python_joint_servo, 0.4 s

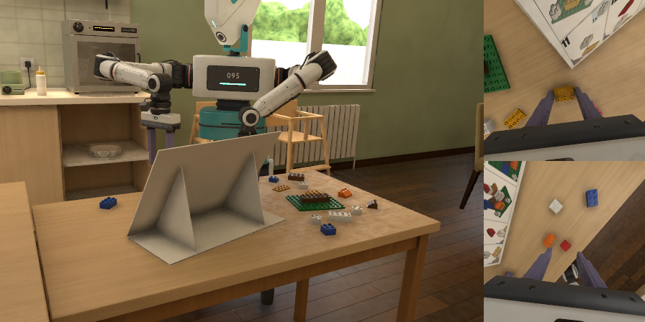R joints 99 45 -102 101 -85 83 85, 470 -211 118, 0 0 -100, -50 -87 0, 62. L joints 106 15 -129 100 -77 54 90, 425 70 19, 0 0 -100, 24 -97 0, 55. Torso joints 272. Base. Camera 1777 81 482, -97 -2 -26, -3 100 4
right.servo_j([1.725, 0.778, -1.775, 1.756, -1.480, 1.456, 1.480])
right.gripper.move(0.062)
left.servo_j([1.851, 0.254, -2.244, 1.737, -1.352, 0.951, 1.563])
left.gripper.move(0.055)
torso.move(0.272)
base.move(0.000, 0.000, 0.000)

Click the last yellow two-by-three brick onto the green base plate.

left.servo_j([1.862, 0.259, -2.237, 1.743, -1.344, 0.960, 1.561])
left.gripper.move(0.036)
